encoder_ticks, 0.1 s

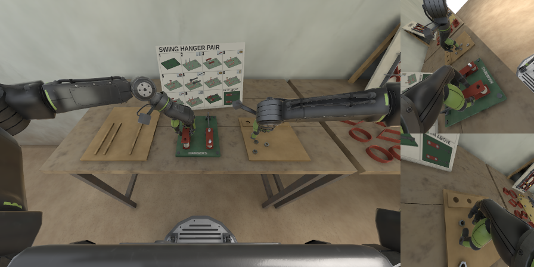R joints 112 45 -126 120 58 -79 115, 472 -241 20, -1 0 -100, 82 -58 -1, 15, tips 17 25 106, 17 68 107, 7 43 75, -10 40 66, -22 39 59. L joints 100 41 -104 103 118 -47 -38, 442 55 59, 2 -3 -100, -2 100 -3, 14, tips 15 -25 124, 16 -63 125, 7 -45 63, -10 -43 56, -22 -42 51. Torso joints 329. Base. Head 0 50. Camera 100 0 463, 64 0 -77, 0 -100 0
3327,2565,618,3411,2712,1152,3357,15,17,25,106,17,68,107,7,43,75,-10,40,66,-22,39,59,3185,2509,863,3222,3385,1514,1616,14,15,-25,124,16,-63,125,7,-45,63,-10,-43,56,-22,-42,51,329,0,0,2048,2047,2616

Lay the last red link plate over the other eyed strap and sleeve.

3327,2565,618,3411,2712,1152,3357,15,17,26,106,17,67,108,7,43,75,-10,40,66,-21,40,59,3181,2508,864,3220,3382,1515,1609,0,16,-40,120,17,-50,121,7,-45,63,-10,-43,55,-21,-42,51,329,0,0,2048,2047,2616
